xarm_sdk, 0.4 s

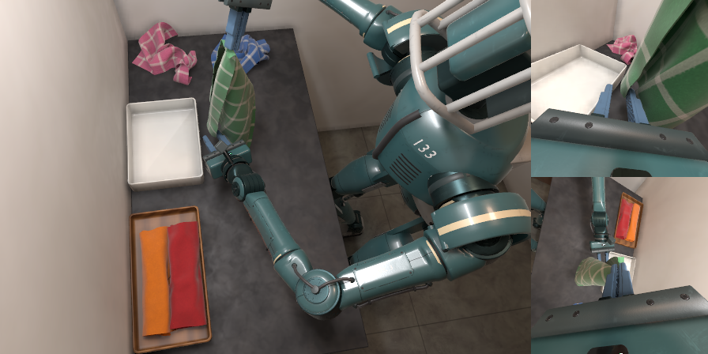R 450 -198 440, 29 48 -83, 79 37 49, 2. L 509 -183 105, 33 -88 -35, -94 -34 -1, 26. Camera 511 372 1063, -12 -40 -91, -99 15 6
right.set_servo_cartesian([449.8, -197.6, 440.1, 149.1, -15.9, 124.4])
right.set_gripper_position(15)
left.set_servo_cartesian([508.7, -183.0, 105.2, -177.9, -69.7, -71.8])
left.set_gripper_position(198)

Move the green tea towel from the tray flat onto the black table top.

right.set_servo_cartesian([450.0, -197.6, 440.3, 149.1, -15.9, 124.4])
right.set_gripper_position(0)
left.set_servo_cartesian([511.9, -187.2, 103.5, -177.7, -69.5, -72.0])
